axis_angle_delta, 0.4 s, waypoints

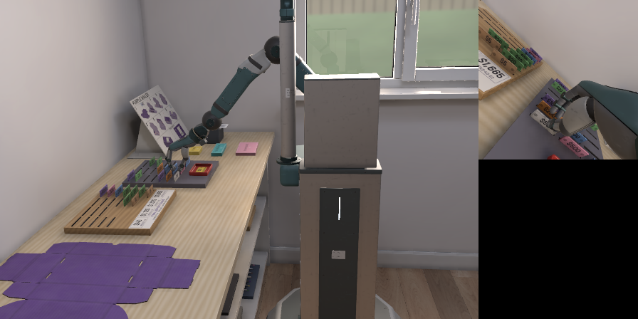R 53 612 63, 0 18 -98, 1 98 18, 10, tips 15 34 124, 24 59 125, 7 59 125. Base. Camera -1773 93 698, 94 14 -31, 13 -99 -4

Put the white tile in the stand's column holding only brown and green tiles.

position: -0.2 0.0 -1.9; rotation: -0.27 0.61 0.75 0.1; gripper: 1.0; thumb: 0.0 0.0 0.0; index: 0.0 0.1 0.0; middle: 0.0 0.0 0.0
base: 0.0 0.0 0.0
